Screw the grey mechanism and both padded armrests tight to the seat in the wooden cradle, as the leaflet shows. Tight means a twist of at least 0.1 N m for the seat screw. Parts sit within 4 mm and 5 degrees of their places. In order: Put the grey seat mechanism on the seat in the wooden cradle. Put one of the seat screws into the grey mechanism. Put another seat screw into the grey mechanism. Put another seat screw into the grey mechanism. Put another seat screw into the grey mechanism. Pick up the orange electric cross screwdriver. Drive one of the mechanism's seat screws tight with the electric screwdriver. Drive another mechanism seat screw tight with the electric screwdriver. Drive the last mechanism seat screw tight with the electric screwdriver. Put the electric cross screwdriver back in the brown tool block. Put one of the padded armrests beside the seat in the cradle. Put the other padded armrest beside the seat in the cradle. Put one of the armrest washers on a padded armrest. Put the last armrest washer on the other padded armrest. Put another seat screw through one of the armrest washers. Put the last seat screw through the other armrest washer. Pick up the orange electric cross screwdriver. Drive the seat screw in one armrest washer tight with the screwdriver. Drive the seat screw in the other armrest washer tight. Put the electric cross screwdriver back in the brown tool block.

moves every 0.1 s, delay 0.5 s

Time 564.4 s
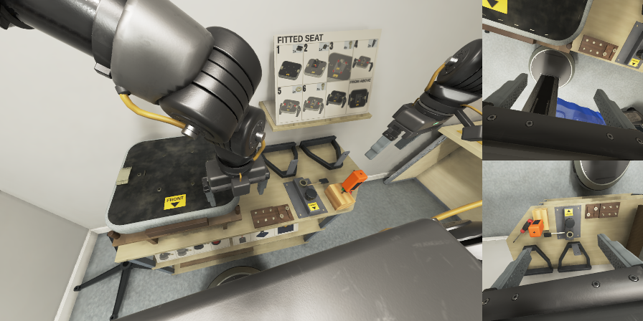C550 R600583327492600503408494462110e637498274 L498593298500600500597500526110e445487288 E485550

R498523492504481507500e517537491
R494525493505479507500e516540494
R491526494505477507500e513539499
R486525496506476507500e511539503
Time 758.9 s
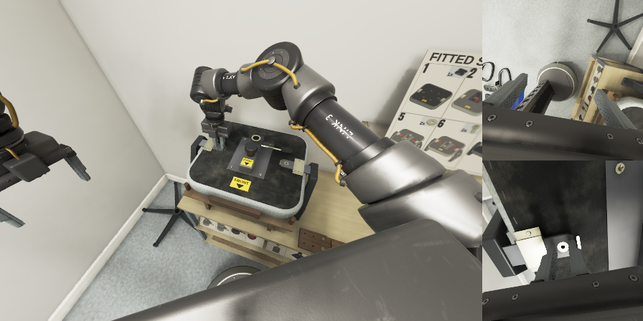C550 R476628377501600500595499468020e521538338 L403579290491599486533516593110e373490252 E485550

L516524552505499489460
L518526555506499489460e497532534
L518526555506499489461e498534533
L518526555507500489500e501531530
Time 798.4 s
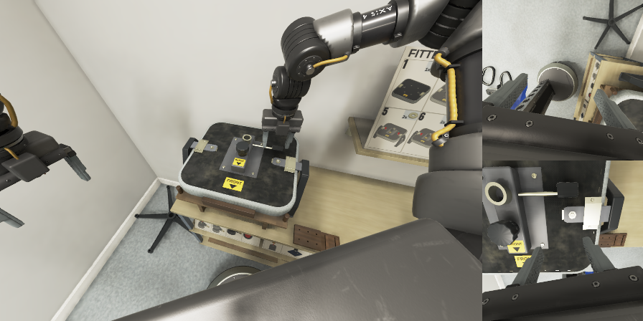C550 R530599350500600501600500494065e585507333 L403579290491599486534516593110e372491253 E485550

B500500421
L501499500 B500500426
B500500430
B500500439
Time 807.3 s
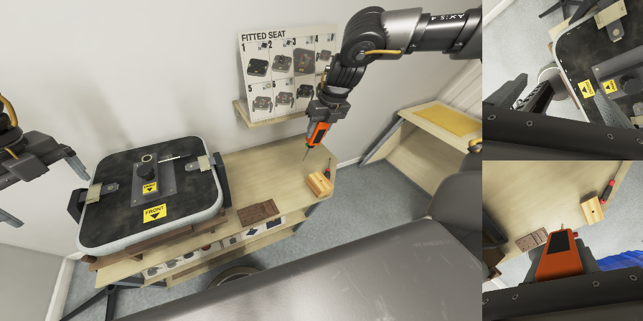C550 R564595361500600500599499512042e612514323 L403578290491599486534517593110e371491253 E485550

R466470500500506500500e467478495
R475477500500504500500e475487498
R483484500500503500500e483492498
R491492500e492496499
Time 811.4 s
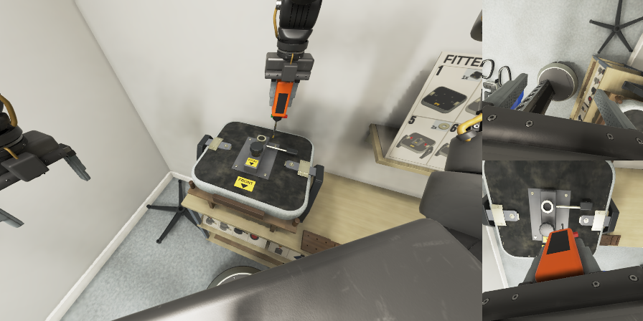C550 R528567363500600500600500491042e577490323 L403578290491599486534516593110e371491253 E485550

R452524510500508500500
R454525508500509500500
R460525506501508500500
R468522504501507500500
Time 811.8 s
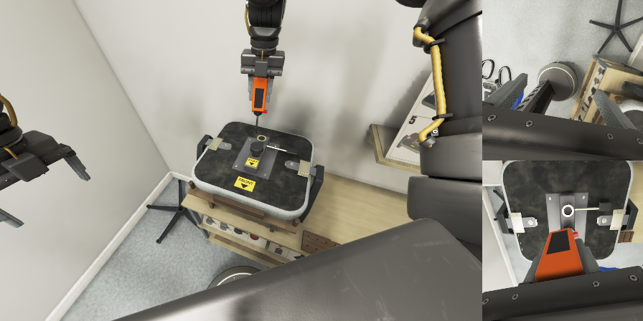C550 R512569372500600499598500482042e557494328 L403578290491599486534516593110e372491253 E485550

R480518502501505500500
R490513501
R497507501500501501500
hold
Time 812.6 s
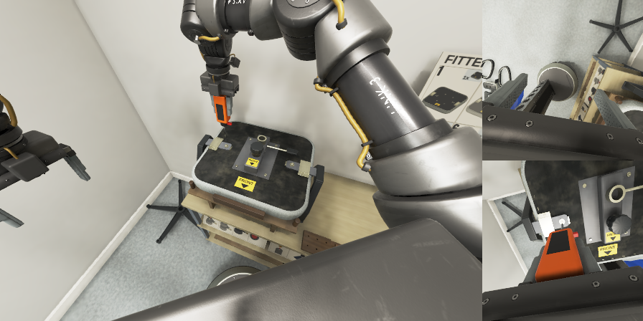C550 R483586378501600500593499464042e527511331 L403578290491599486534516593110e372491253 E485550

R501500499
R502506499
R502512498
R501513498
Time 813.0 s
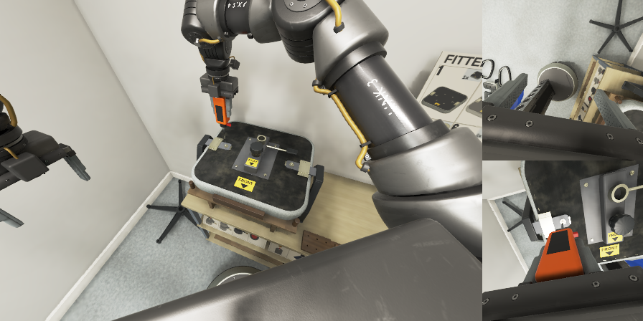C550 R483587378500600500593500464042e527512331 L403578290491599486534516593110e372491253 E485550

R500509499
R500507499
R500507500
hold
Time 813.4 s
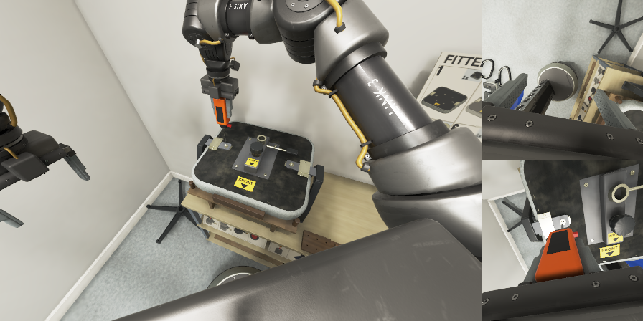C550 R483588378500600500593500464042e527512332 L403578290491599486534516593110e372491253 E485550

hold
hold
hold
hold
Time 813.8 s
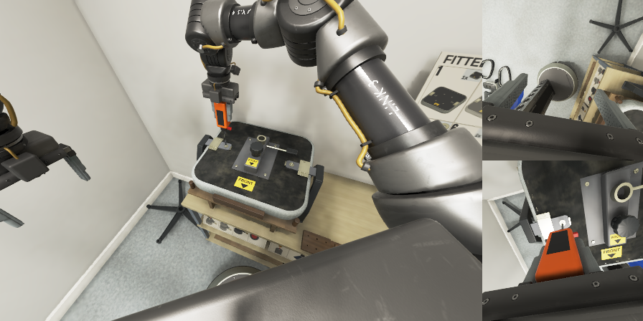C550 R483591378500600500593501464042e529514334 L403578290491599486534516593110e372491253 E485550

R501506500
hold
hold
R500506500
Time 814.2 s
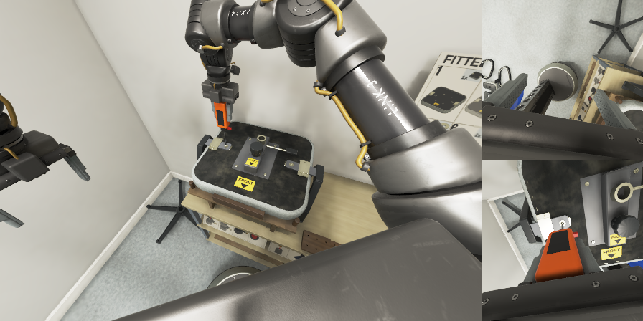C550 R483591378500600500593500464042e528514334 L403578290491599486534516593110e372491253 E485550

R500506500
hold
hold
R501506500
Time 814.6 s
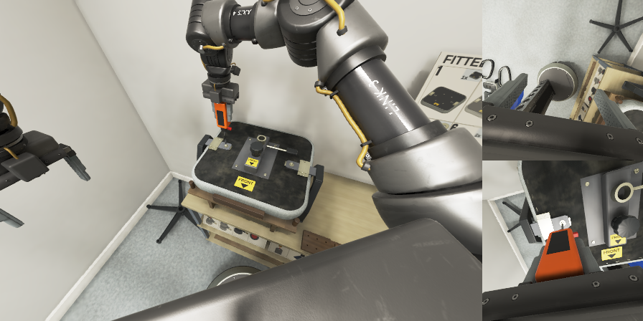C550 R483591378499600501593501464042e529514334 L403578290491599486534516593110e372491253 E485550

hold
R501507500
hold
R500506500
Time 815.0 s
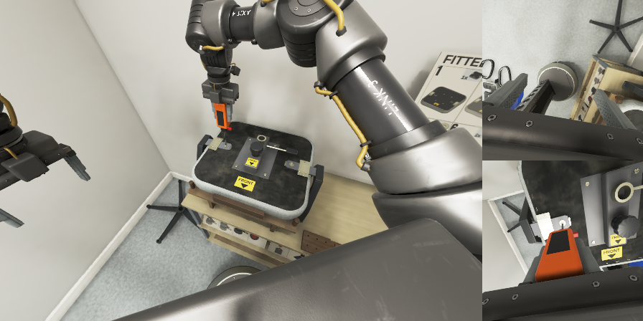C550 R483591378500600501593501464042e529514334 L403578290491599486534516593110e372491253 E485550

hold
hold
R500506500
hold
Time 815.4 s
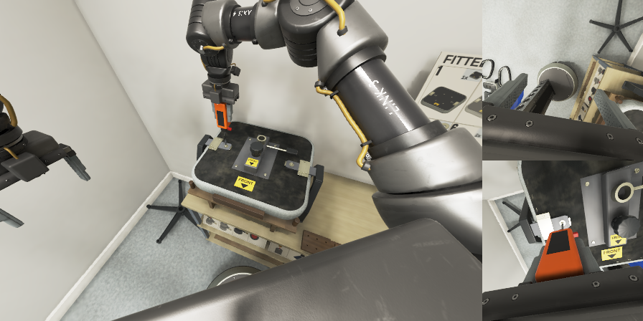C550 R483591378499600501593501464042e529514334 L403578290491599486534516593110e372491253 E485550

R501506500
hold
hold
R500507500
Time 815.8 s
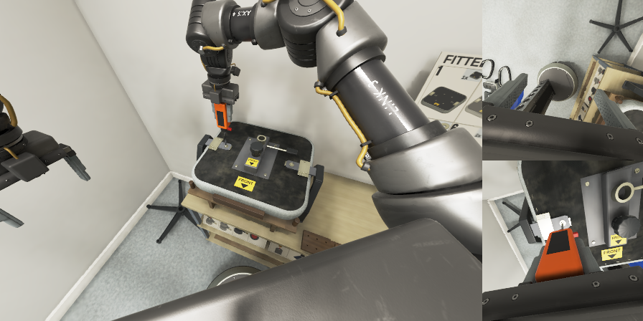C550 R483592378500600501593500464042e529514334 L403578290491599486534516593110e372491253 E485550

hold
R500506500
hold
hold
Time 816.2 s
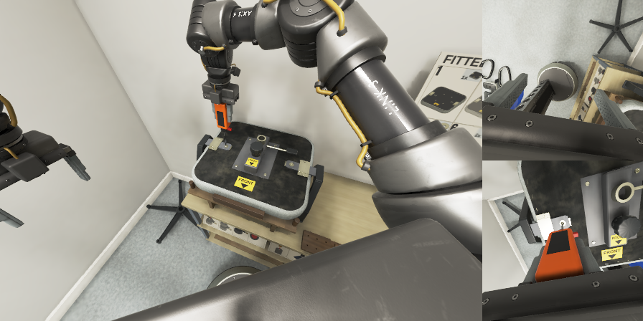C550 R483592378500600501593501464042e529514334 L403578290491599486534516593110e372491253 E485550

hold
R501507501499503500500
hold
hold
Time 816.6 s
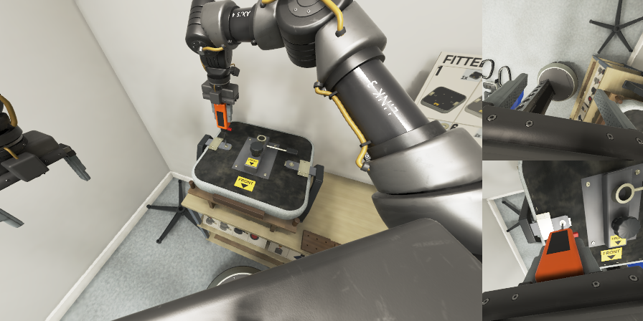C550 R483592378500600501594500465042e529514334 L403578290491599486534516593110e372491253 E485550

hold
R501503500499499500500
R501500500499496500500
R501499500499495500500
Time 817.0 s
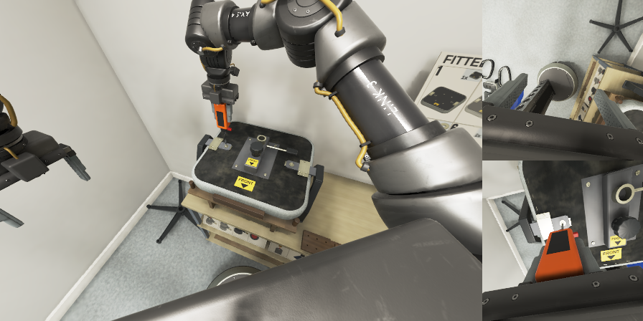C550 R483592378500600501594500466042e528514334 L403578290491599486534516593110e372491253 E485550

R501497500500495499500
R501491499500496499500
R501484499
R504478499500500500500
R510475499
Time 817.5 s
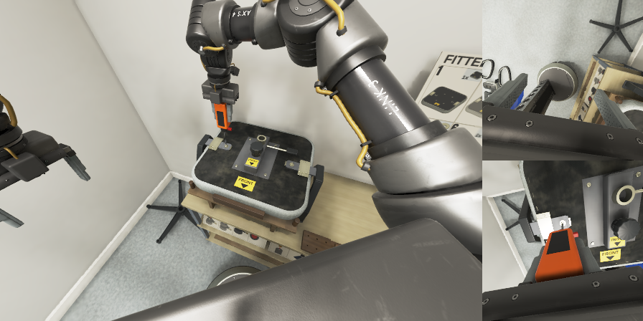C550 R483592378500600500595500469042e529514333 L403578290491599486534516593110e372491253 E485550

R524474498500501500500
R538473496500502500500e537472497
R550474494e550469496
R555476491500502500500e555472495
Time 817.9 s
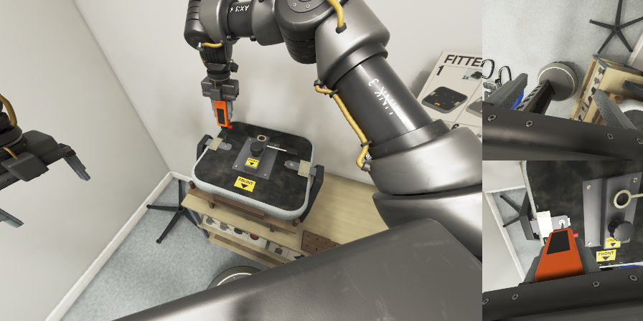C550 R484588378500600500596500473042e528512332 L403578290491599486534516593110e372491253 E485550

R556481488499502500500e557479496
R556485486499502500500e559483494
R556492482
R555498478500502499500
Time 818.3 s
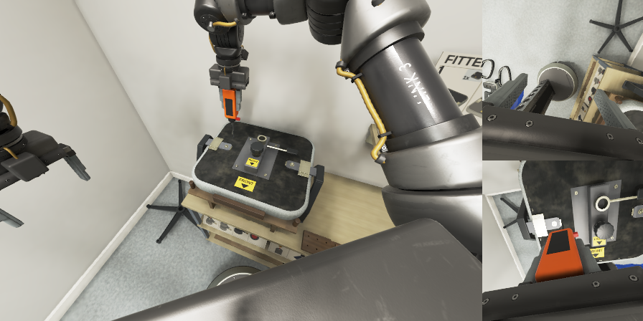C550 R494578377500600500596500471042e536505331 L403578290491599486534516593110e372491252 E485550

R553505474
R551510472499502500500
R548516470499502500500
R544518470499502500500
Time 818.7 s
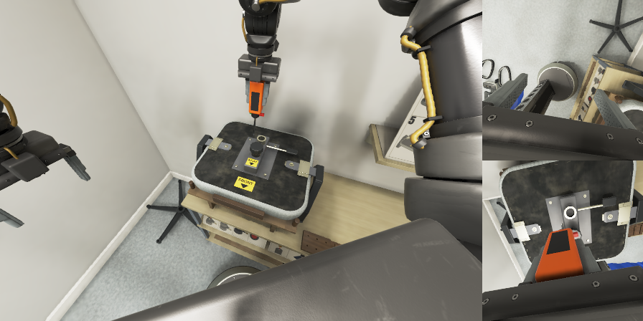C550 R515572372500600500595500469042e558495329 L403578290491599486534516593110e372491253 E485550

R536521474e542511490
R528521479499501500500e532511492
R517518486
R509514492500501500500
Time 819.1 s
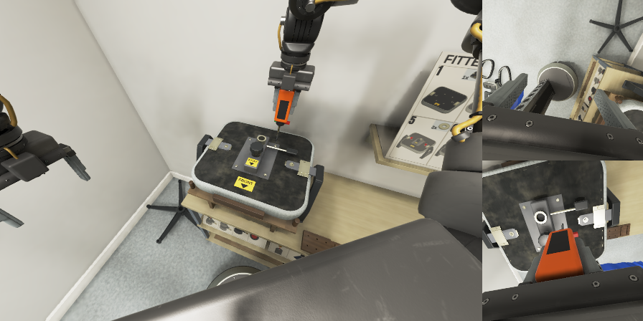C550 R536575363500600500594500466042e582495326 L403578290491599486534516593110e372491253 E485550

R503508497
R501503499
hold
hold
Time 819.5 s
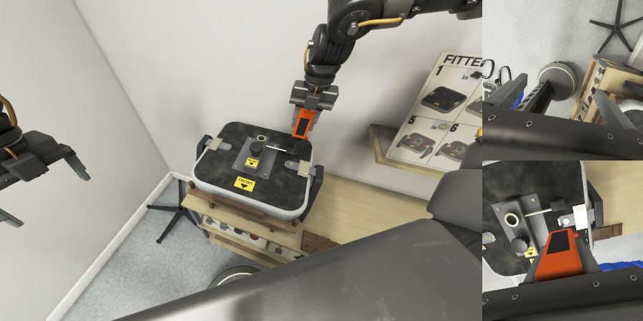C550 R549583353500600499594500465042e600499322 L403578290491599486534516593110e371491253 E485550

R500500500
R499507500
R499514500
R499515499
R499510499
R500506499
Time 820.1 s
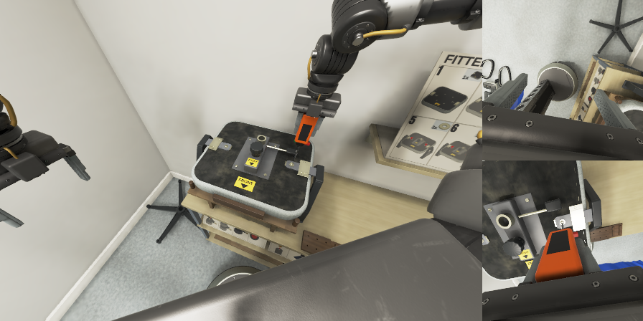C550 R551586352500600499593500464042e603502322 L403578290491599486534516593110e372491253 E485550

R500507499
R501506500
R501505501
hold
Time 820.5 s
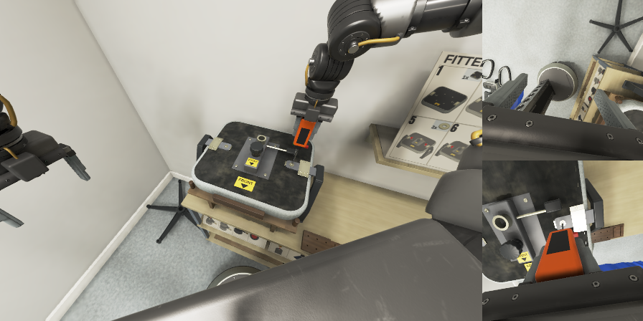C550 R551591352500600499593500464042e603504324 L403578290491599486534516593110e372491253 E485550

R501506501499500500500
R500505500
hold
hold
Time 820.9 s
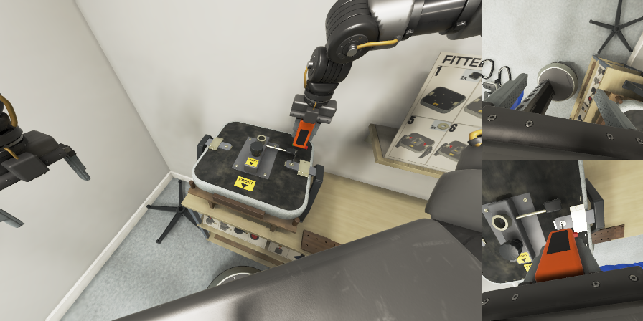C550 R551591352501600501593499464042e603505325 L403578290491599486534516593110e372491254 E485550

R501505500
R501505500
hold
R501505500
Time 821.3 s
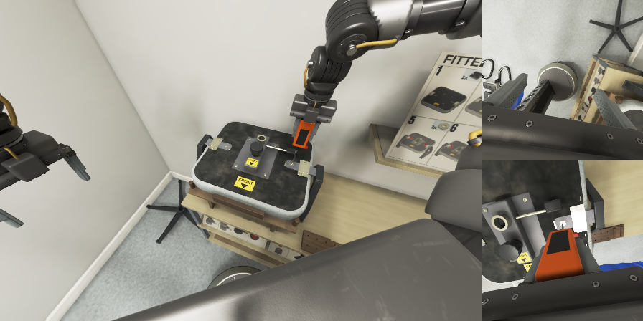C550 R551591352501600500593499464042e603505325 L403578290491599486534516593110e372491253 E485550

hold
hold
R501505500
hold
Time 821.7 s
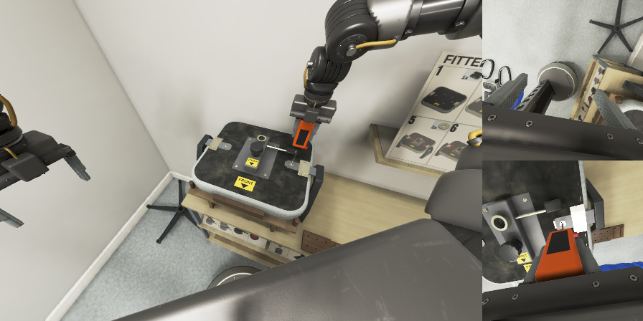C550 R551591352501600500593499464042e603505325 L403578290491599486534516593110e372491253 E485550

R501505500
hold
R501505500
hold
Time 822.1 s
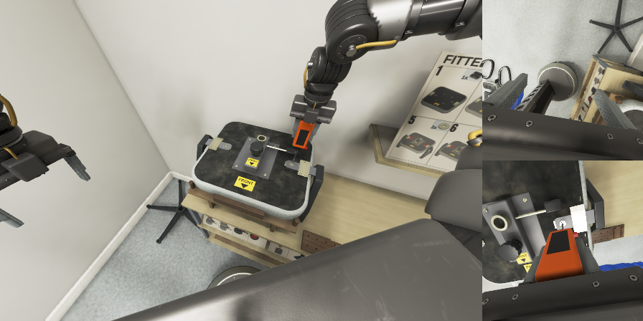C550 R551591352501600500593499464042e603505325 L403578290491599486534516593110e372491253 E485550

R501505500
hold
R501505500
hold
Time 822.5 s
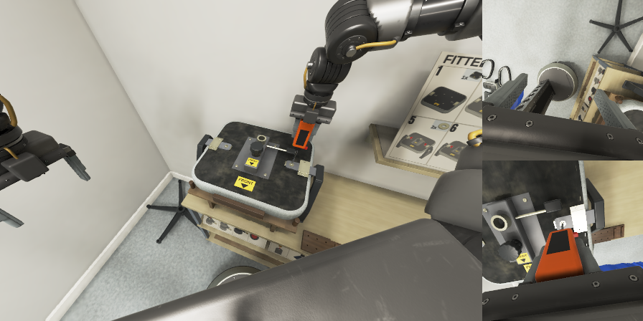C550 R551591352501600500593499464042e603505325 L403578290491599486534516593110e372491253 E485550

R501505500
R501506500
hold
R501505500
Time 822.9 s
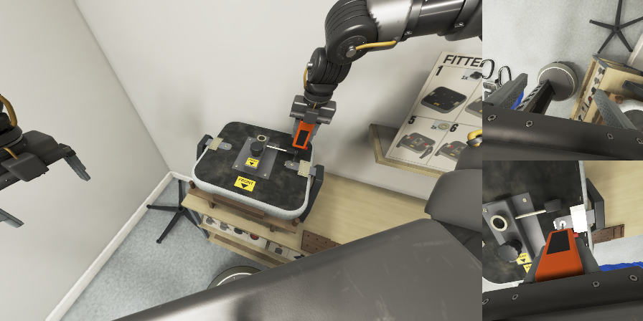C550 R551592352501600500593499464042e603505325 L403578290491599486534516593110e372491253 E485550

hold
hold
hold
hold
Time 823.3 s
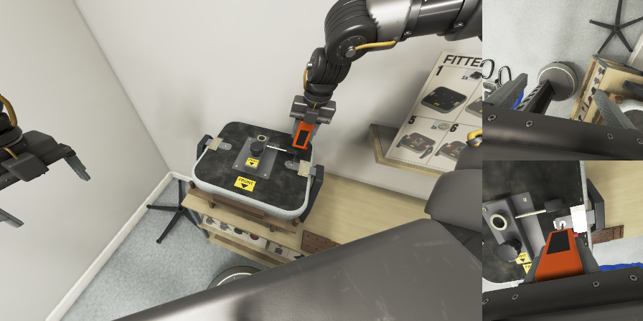C550 R551592352501600499594499466042e603505325 L403578290491599486534516593110e372491253 E485550

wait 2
R501503500499499500500
R501501500499496500500
R501500500500494500500
R501497500500494500500
R501492499
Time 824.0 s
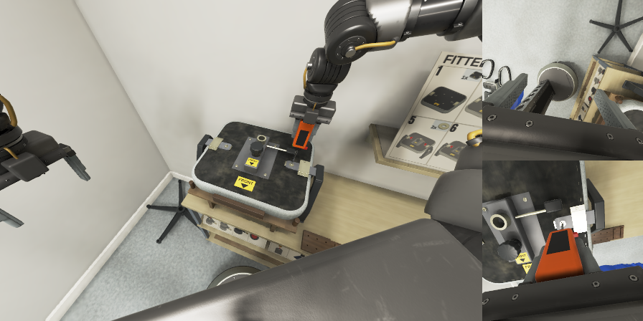C550 R551592352501600500594499466042e603505325 L403578290491599486534516593110e372491253 E485550

R501486500
R503483500500498500500
R507484501500496500500
R515485503500493500500
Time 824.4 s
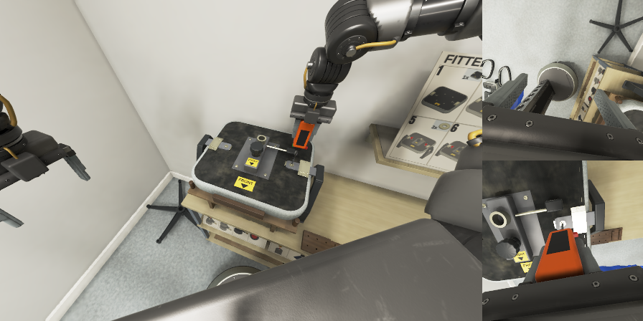C550 R551592352501600499596499471042e603505324 L403578290491599486534516593110e372491253 E485550

R522485504500492500500
R522487504500493500500
R517490502500494500500
R509494501
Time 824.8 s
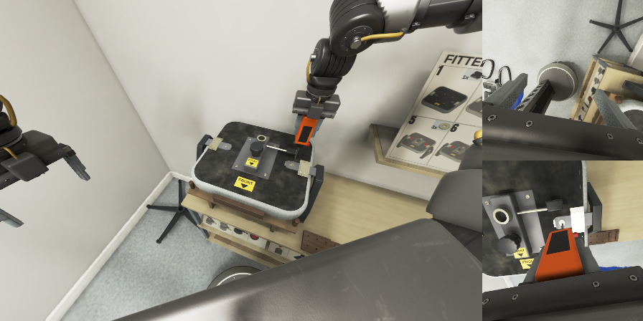C550 R551587352501600499597499474042e603503323 L403578290491599486534516593110e372491253 E485550

hold
hold
hold
hold
